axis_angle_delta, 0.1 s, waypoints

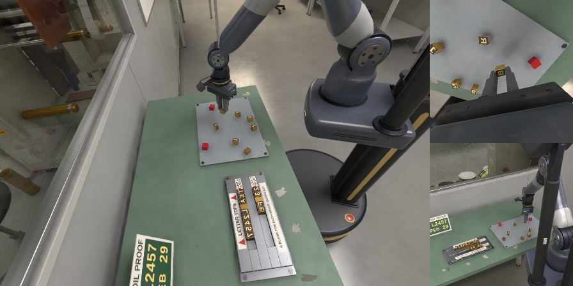R 495 109 58, 0 0 -100, 91 -41 0, 20. Base. Camera 280 733 594, 27 -60 -75, -95 -30 -10

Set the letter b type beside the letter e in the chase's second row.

position: -4.6 8.0 0.9; rotation: 0.00 0.01 -1.00 26.4; gripper: 0.0
base: 0.0 0.0 0.0
